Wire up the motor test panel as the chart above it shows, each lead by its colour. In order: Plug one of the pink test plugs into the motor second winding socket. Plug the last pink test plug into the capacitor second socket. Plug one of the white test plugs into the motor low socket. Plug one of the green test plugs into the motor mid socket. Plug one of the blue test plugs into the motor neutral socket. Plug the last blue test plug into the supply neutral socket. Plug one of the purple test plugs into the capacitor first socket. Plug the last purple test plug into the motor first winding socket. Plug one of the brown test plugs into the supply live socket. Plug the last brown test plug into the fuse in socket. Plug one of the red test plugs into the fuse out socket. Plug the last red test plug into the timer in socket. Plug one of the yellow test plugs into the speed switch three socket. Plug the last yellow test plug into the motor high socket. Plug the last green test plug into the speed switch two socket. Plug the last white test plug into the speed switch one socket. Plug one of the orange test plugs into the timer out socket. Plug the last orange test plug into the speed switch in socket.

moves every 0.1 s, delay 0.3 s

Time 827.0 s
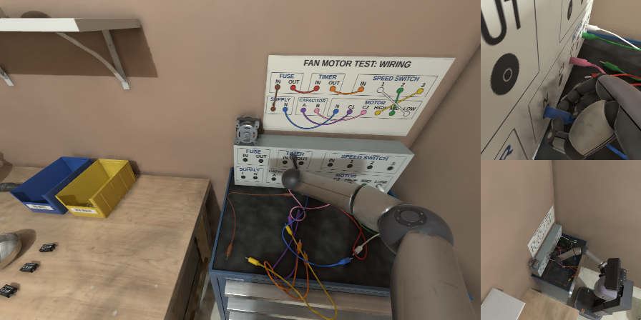C538 R568631380505574567598510482001t512530589i515548592m505538553r492536547e571570293 E506538

R498498497t504508496i502492495m500499504r500499504
R498497495t503498500i500502499m500499507
R498495494t502495501i499506500m500500506r500497506
R498491494t501494501i499506499m500500507r500498507
R498487491i499505500m500500504r500500507
R500482483499500501500t500499500i499502500
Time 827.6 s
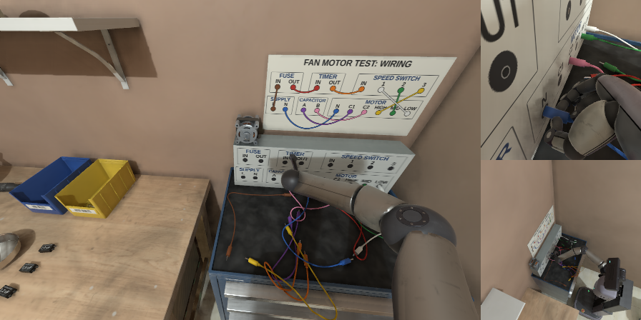C538 R567631378505574567598509482002t514529590i516550592m505537558r492535550e573569291 E506538

R501481472498500502500i500499500r500501501
R505482458495499505500i500499500r500500499
R509485446493498507500r500500498
R513488438490497510500e547489455
R514492435487496512500e546495451
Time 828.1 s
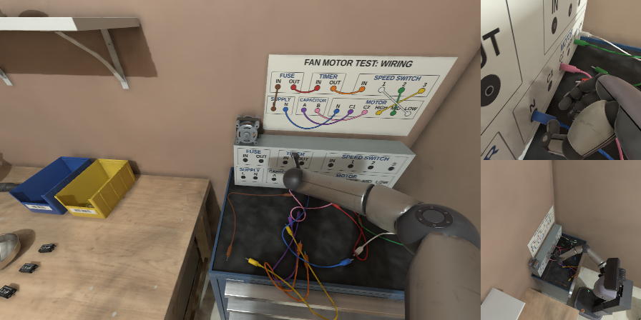C538 R568625371504575566598510482009t515524590i515555591m505537563r492534557e579564285 E506538

R509494438484497512500e537499456
R502496443481500511500
R493497453479503509500
R486498462477506507500
R481499470477508506500
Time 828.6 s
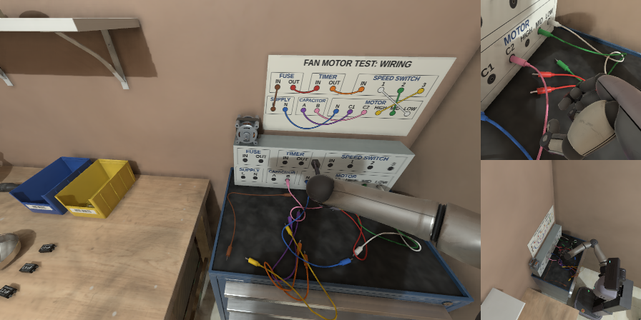C538 R572621347490584553596522483009t515525590i515555592m505537563r492534555e596561268 E506538

R478500476477509505500
R477500480478511505500
R476500482480512505500
R476500482482514504500
R476501481484516504500
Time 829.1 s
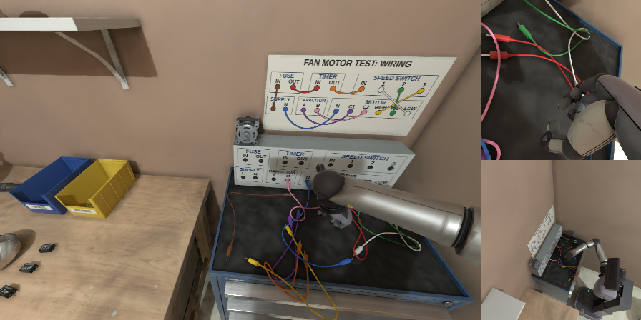C538 R567621332485595529592524469009t515525590i515555591m505537563r492534555e595559268 E506538

R479502480488519501500e487494512
R483503478492521499500e490493508
R489503478497521495500
R493504478501521492500
R498504480504520489500
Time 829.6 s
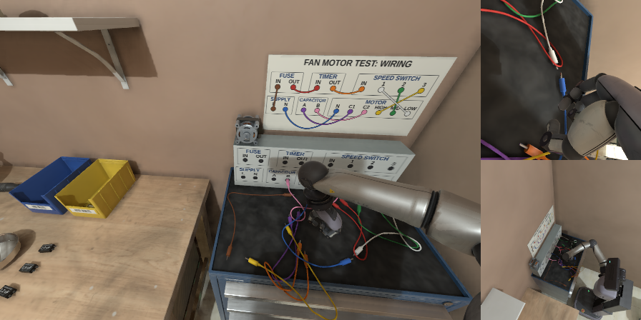C538 R557622324482598508581519445009t515525590i515555592m505537563r492534555e588558275 E506538

R500505481506518487500
R502504484507516485500
R503504485507515483500e492492503
R505504486507515482500e488487505
R506505486506514482500e486488506
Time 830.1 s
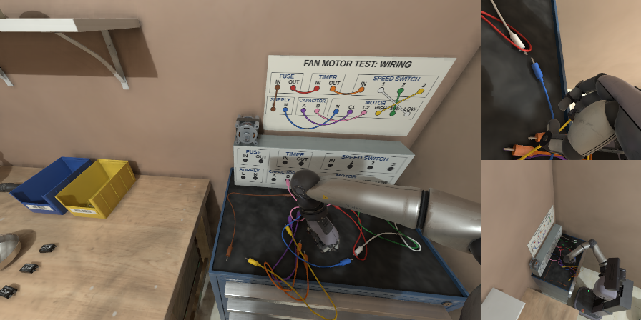C538 R555624316496599512563512423009t515525590i515555592m505537563r492534555e587556276 E506538

R507506487506514482500e487492508
R508507487506513481500
R509509488505513481500e484496511
R511511489504513481500e480495513
R514513493503511483500e482498512
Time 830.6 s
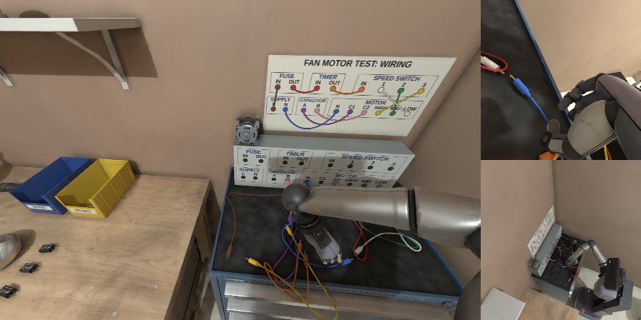C538 R559626310524595520548506412009t515525590i515555592m505537563r492534555e583551278 E506538

R516514496502509487500
R512511498501505492500
hold
hold
hold
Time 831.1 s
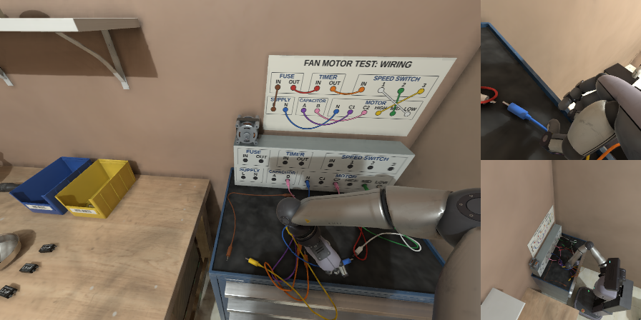C538 R565631306551584518533500406009t515525590i515555591m505537563r492534555e577551283 E506538

R499499499
hold
R504502501
R511507503
R518512505
R522515506
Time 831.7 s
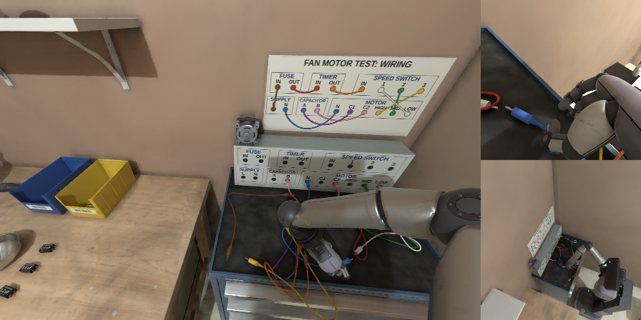C538 R567633306554583517531500405009t515525590i515555592m505537563r492534555e576552283 E506538

R521515506
R516514505
R511512503
R507511502
R504508501
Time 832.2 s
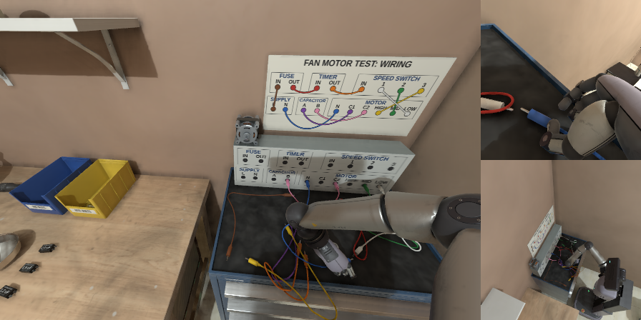C538 R574638308554583517531500405009t515525590i515555592m505537563r492534555e579555283 E506538

hold
hold
hold
hold
Rt500504500i501495500
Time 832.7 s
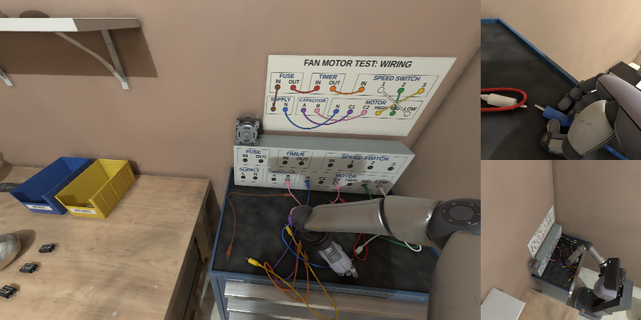C538 R577642309554583517531500405009t515525590i515555592m505537563r492534555e579557284 E506538

hold
Ri500495500
Rt500502500i500495500
Rt500499499i500498499
Rt500504497i501494496m500500498r500500498
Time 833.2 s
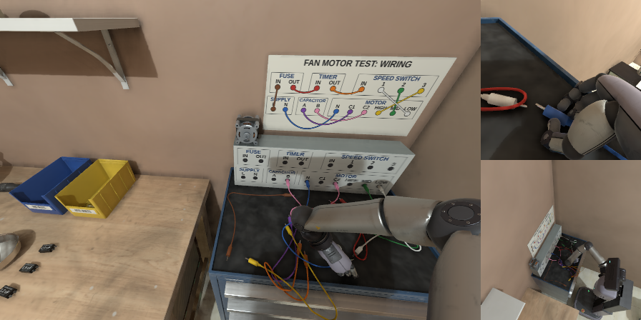C538 R577642309554583517531500405004t515527590i515551592m505537563r492534555e579557284 E506538

Rt501510495i502489494m500500497
Rt501512495i502488494r500500497
R499497500m500500497
R499494500t502510495i502490494r500500498
R499490499t501506497i499494496m500500497r500500498
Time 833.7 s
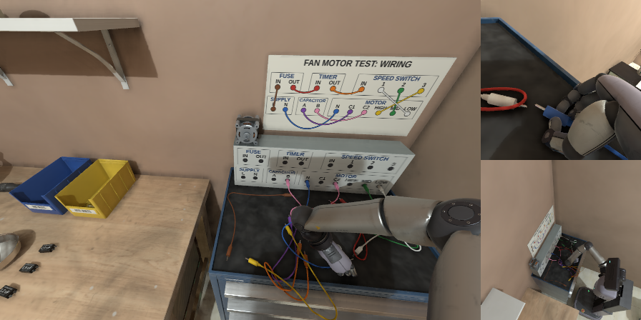C538 R577642309554583517531500405002t514528590i515548591m505537560r492534554e579557284 E506538

R499485499i498494497r500500498
R499480499m500500497r500500498
R499476500r500500498
R498478500
R498485499m500500498r500501498
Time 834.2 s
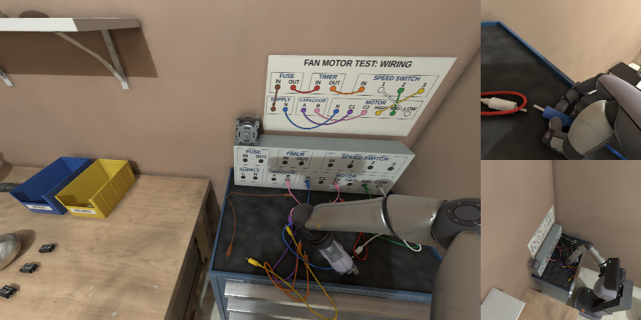C538 R577639309554583517531500405002t514528590i515547592m505537557r492534550e580554282 E506538

hold
hold
R499499500
Rt500505498i501494496m500501499r500501499
hold
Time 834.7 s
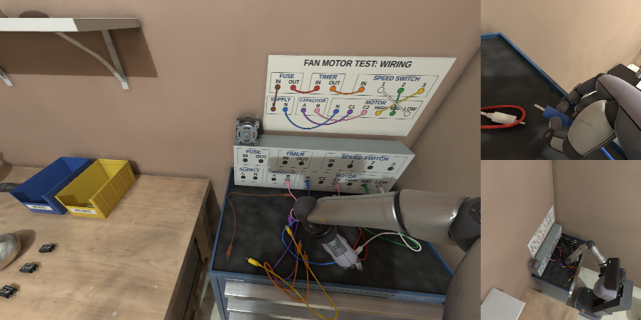C538 R577632309554583517531500405002t514528590i515548592m505537554r492535548e580551280 E506538

hold
R497485502501494500500
R495470505502488501500
R492453508504482502500e501468478
R489443510504479502500e497460473
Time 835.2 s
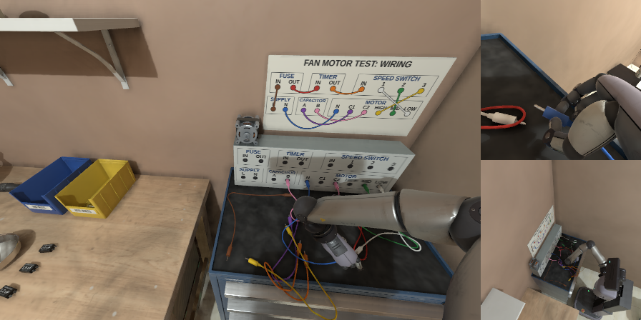C538 R577632309554583517531500405002t514528590i515547592m505538553r492536547e580551280 E506538

R486436513504477502500
R483434515504477503500
R479434518504478504500
R475436520504479504500t499506498i501493496
R468441524504481504500
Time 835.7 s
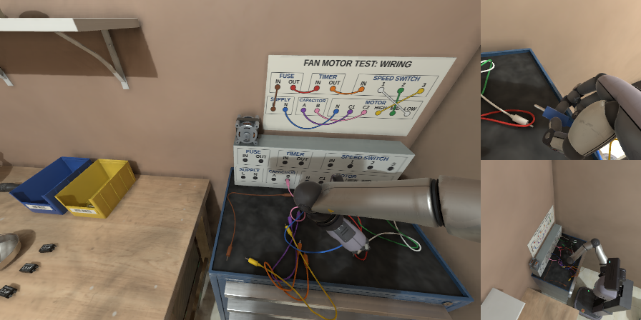C538 R573612314544583535556506417002t514528590i515547592m505538553r492536547e580539272 E506538

R461448527504483504500
R452459532504486504500
R446471535504488504500
R442486537504489505500t501507497i502492495
R441500537504489507500t501509496i502491494
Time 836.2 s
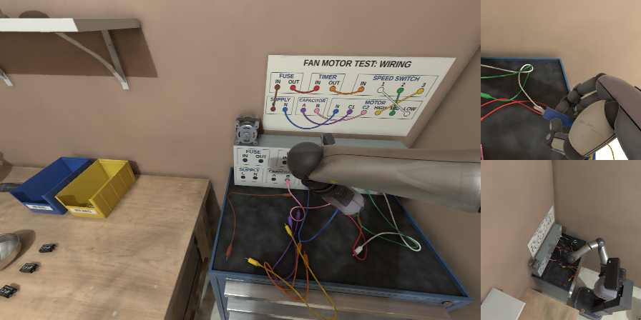C538 R561587324527582550576514436002t513528590i515547592m505538553r492536547e577529264 E506538

R444515537505487509500t501510495i502490493
R448527535506485511500t501511495i502489493
R454539534506483513500t501512493i501488492
R459547532506482514500t502513493i501488492
R466553533506482515500t502513493i502487492
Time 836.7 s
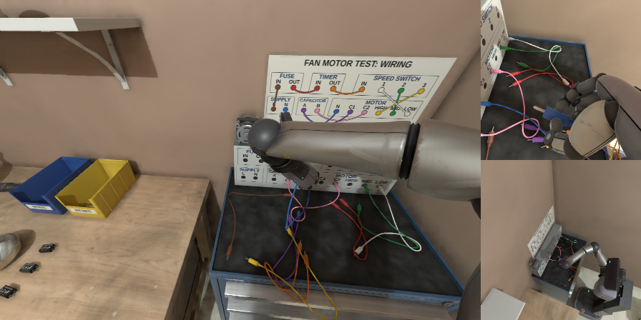C538 R538584340510581558584525451002t513528590i517547591m505538553r492536547e563528273 E506538

R471556534505483514500
R476558535504485513500
R480558537503486512500
R484558537503488511500
R488555536502490510500
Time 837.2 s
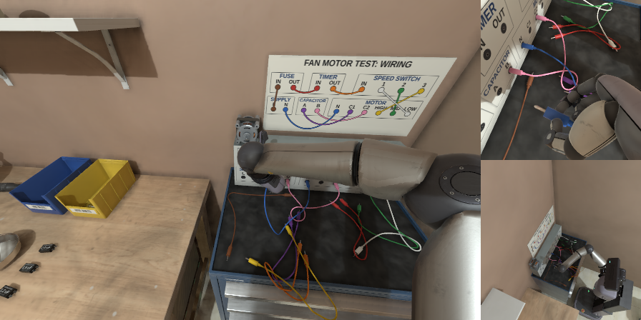C538 R521604355480575563586544475002t512528590i515547592m505538553r492536547e560538284 E506538

R491548531502492508500
R494538524502494506500
R497524515501496504500
hold
Rt501511495i503488492
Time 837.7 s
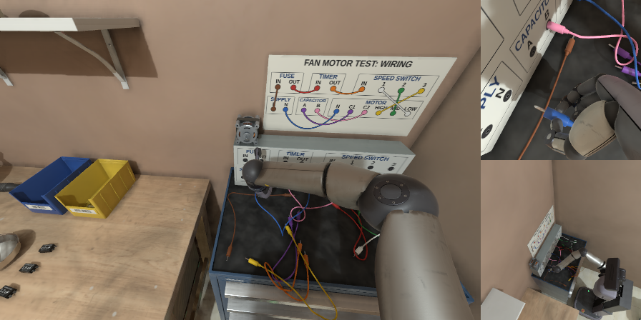C538 R515627370460569560582557489002t512528590i515547592m505538553r492536547e557554293 E506538

Rt500506497i502492495
Rt501505498i502494496
hold
Ri500494496
hold
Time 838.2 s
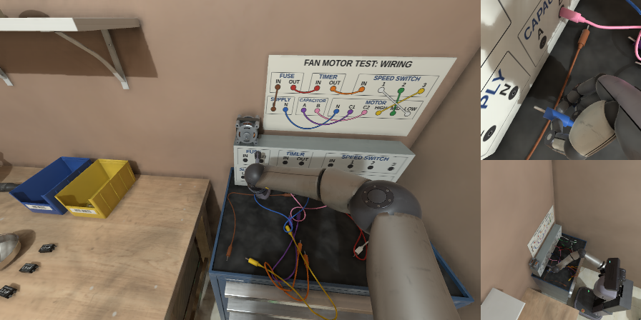C538 R514631373457568559580559491002t512528590i516547592m505538553r492536547e556559295 E506538

hold
hold
R499500503501504499500
R499502507502509499500
R499503511502512499500
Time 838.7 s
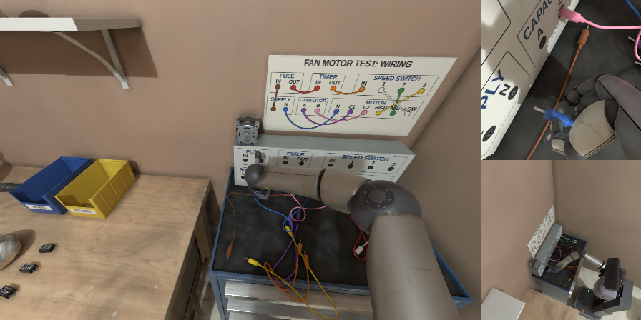C538 R514631373457568559580559491002t512528590i515547592m505538553r492536547e556559295 E506538

R499503512502513499500
R500502512502509499500
R500500511
R501499509501502500500
R500499506
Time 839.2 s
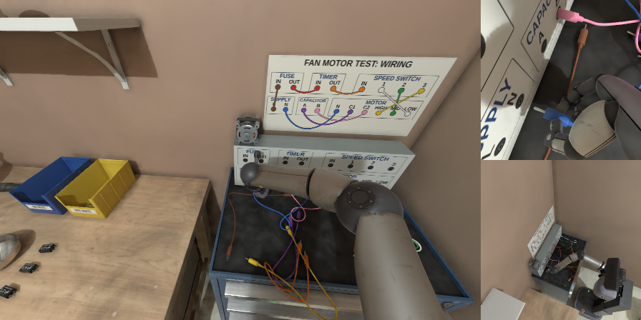C538 R515632377467567566579558481002t512528590i515547592m505538553r492536547e551562297 E506538

R500499504
hold
R499498501
R499498501
R499497501
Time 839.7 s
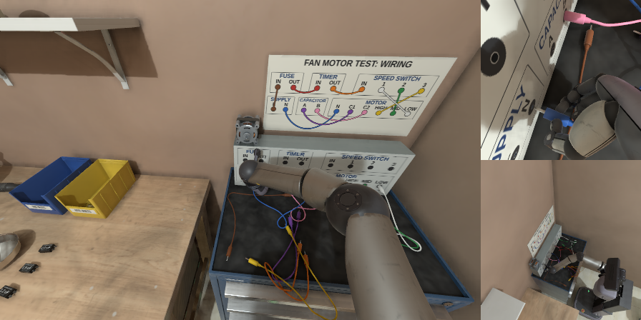C538 R515632380468567567579558480002t512528590i515547592m505538553r492536547e549564298 E506538

R500497501
hold
R500498501
hold
R499499500
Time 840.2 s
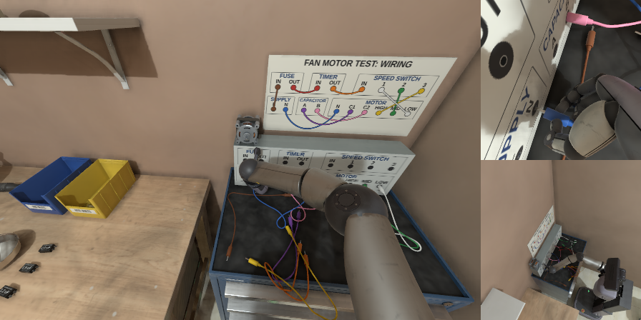C538 R515632381468567567579558480002t512528590i515547592m505538553r492536547e548564298 E506538

Rt501506497i502493496
Rt501506498
hold
Rt501507497
Rt501508496i500492495
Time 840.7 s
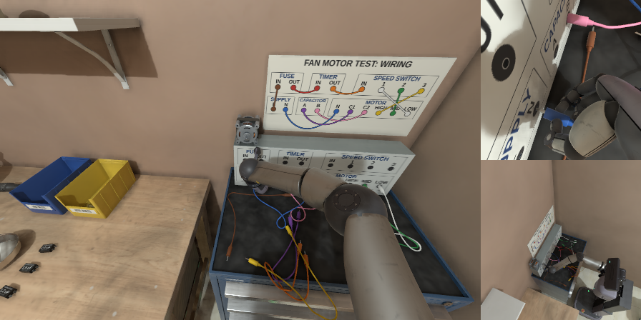C538 R515632381468567567579558480002t512528590i516547592m505538553r492536547e548564298 E506538

Rt501510495i500490494
R500498499t502509496i501491494
R501498499t501505498i501493496
Ri500494496
R500498501t503508497i499492496
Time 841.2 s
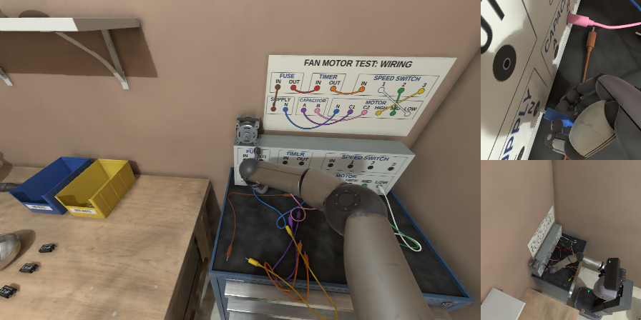C538 R515632381468567567579558480002t512528590i517548592m505538553r492536547e548564298 E506538

Rt503507498i500493497
R500499502501501497500
R500499502502502494500t503508496i501492495
R500499503502502490500t503509496i502490494
R499498503502502486500t503511495i502489493
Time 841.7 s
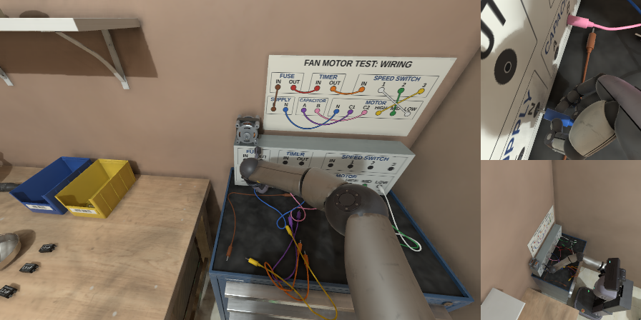C538 R516631382468566567579558480002t512528590i515548592m505538553r492536547e549564298 E506538

R499498504502502484500t504512494i503488492
R499498504503502483500t504514493i502486491
R499498504503502482500
R499498503502502481500
R499498503501501482500
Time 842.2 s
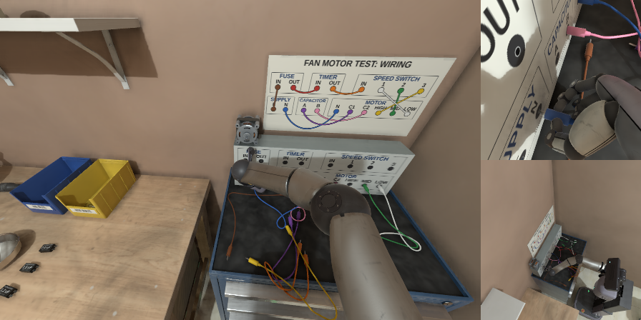C538 R516631383481569570587545480002t512529590i517548592m505538553r492536547e542565299 E506538

R499498503499501483500
R500499503499500486500
hold
R500499502
hold
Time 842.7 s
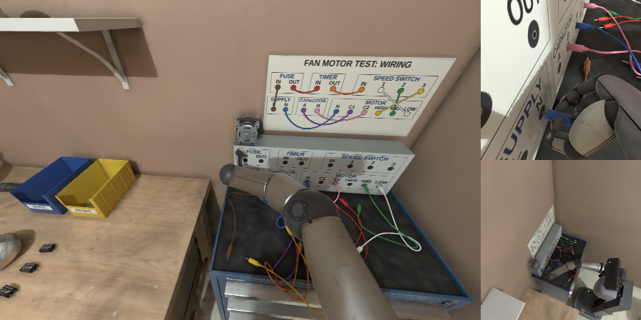C538 R516631383500571570595522478002t512529590i515548593m505538553r492536547e531569299 E506538

hold
R501499504501500505500t505517490i504482487
R501499505501500510500t505518490
R501499506502500516500
R502499507502500519500
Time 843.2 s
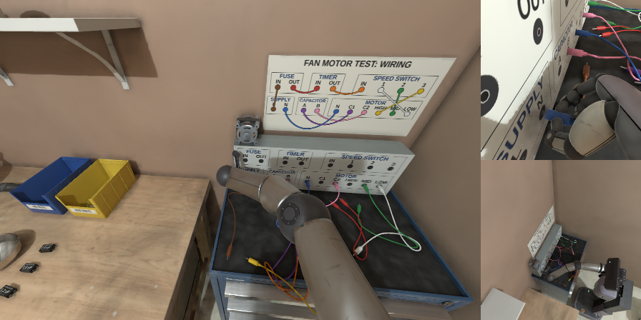C538 R516631383503571570596517478002t512529590i515548593m505538553r492536547e528571299 E506538

R502499508502500520500
R502499508502500521500
R501500507502500521500
R501500507502500519500
R501499507501500507500
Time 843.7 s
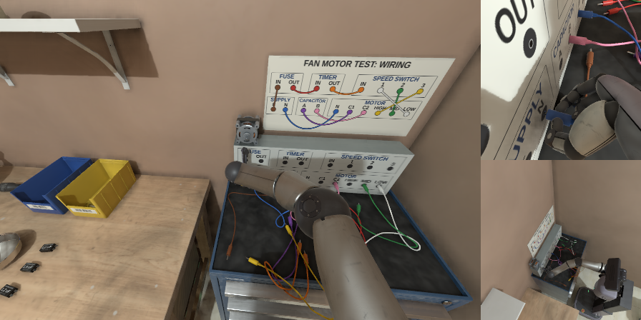C538 R516631385485568572588542479001t512529590i515548593m505538553r492536547e538567300 E506538

R500499507500500493500
R499499506499500483500
R499499505498500478500
R499499506498500477500
R499499506498500478500
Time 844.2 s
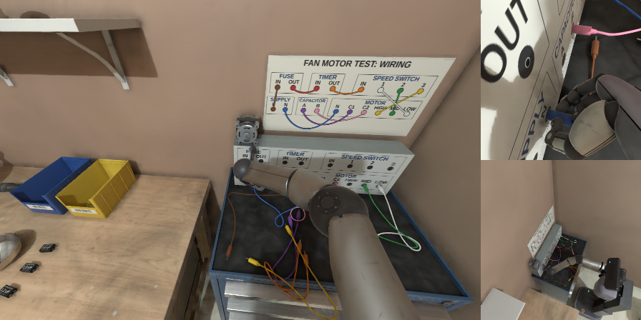C538 R516631386481566572586547479001t512529590i515548593m505538553r492536547e540567300 E506538

R499499505499500484500
hold
R500499505
hold
hold
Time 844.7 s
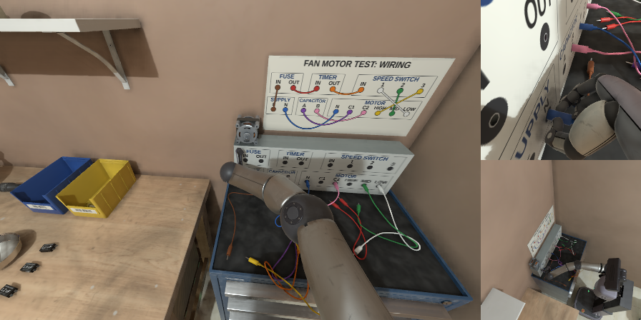C538 R516631386499571570595523478001t512529590i515549593m505538553r492536547e530571300 E506538

R500499501t504516491i504483487m500500501r500500501
R499499497t503508496i502491493m500499504r500499504
R499498495t502499500i500502498m500499508r500498506
R499495494t502495501i499506499r500499505
R499490492t502494501i499506499m500500502r500499506
R499486490m500500502r500500506
